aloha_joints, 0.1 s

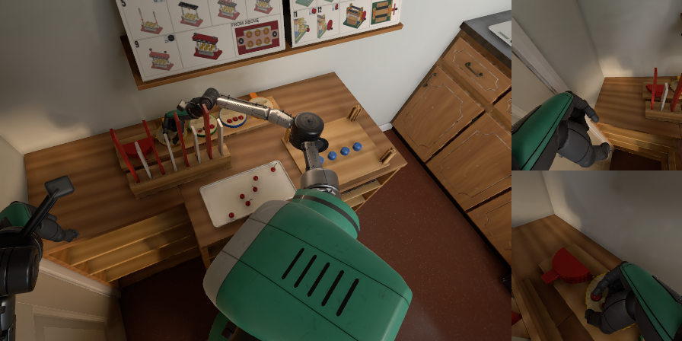R joints 95 64 -80 80 103 -50 29, 658 -303 59, -2 57 -82, 99 -11 -10, 12, tips 15 27 124, 15 67 125, 7 42 70, -10 41 63, -22 40 55. L joints 132 44 -64 94 93 -99 60, 498 127 402, 0 -29 -96, -100 0 0, 23, tips 14 -20 124, 15 -73 125, 6 -43 74, -10 -40 66, -22 -39 59. Torso joints 153. Base. Camera 151 129 923, 18 -48 -86, -87 -49 9
[2.310, 0.772, -1.120, 1.643, 1.621, -1.728, 1.044, 0.24, 0.014, -0.020, 0.124, 0.015, -0.073, 0.125, 0.006, -0.043, 0.074, -0.010, -0.040, 0.066, -0.022, -0.039, 0.059, 1.662, 1.118, -1.405, 1.389, 1.793, -0.864, 0.500, 0.13, 0.015, 0.027, 0.124, 0.015, 0.067, 0.125, 0.007, 0.042, 0.070, -0.010, 0.041, 0.063, -0.022, 0.040, 0.055, 0.153, 0.000, 0.000, 0.000]

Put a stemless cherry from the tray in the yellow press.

[2.310, 0.772, -1.121, 1.642, 1.620, -1.728, 1.044, 0.24, 0.015, -0.020, 0.124, 0.015, -0.073, 0.125, 0.006, -0.043, 0.074, -0.010, -0.040, 0.065, -0.021, -0.039, 0.059, 1.656, 1.116, -1.403, 1.388, 1.793, -0.860, 0.497, 0.13, 0.015, 0.027, 0.125, 0.015, 0.066, 0.125, 0.007, 0.042, 0.072, -0.010, 0.041, 0.064, -0.022, 0.040, 0.056, 0.153, 0.000, 0.000, 0.000]
